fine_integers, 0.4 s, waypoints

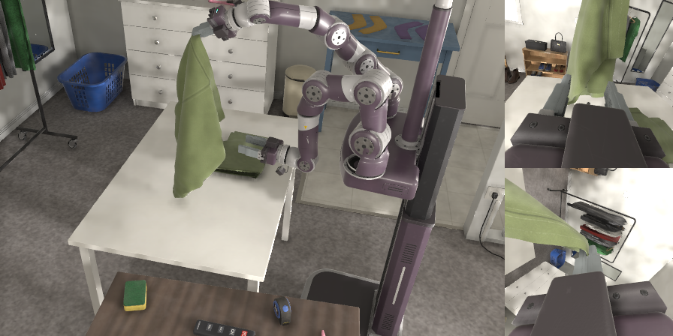R 653 110 664, 90 -2 -44, 41 45 80, 3. L 471 140 302, 100 -6 2, -6 -100 1, 57. Base. Camera 26 1530 1264, 23 -77 -59, -95 -31 3
65271,11048,66393,11151,17792,6695,311,47148,13964,30224,21625,-516,22147,5742,0,0,0

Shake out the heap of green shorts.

65265,10912,66449,11142,17840,6690,22,47838,8521,33051,23401,2223,22450,5744,-2,0,1
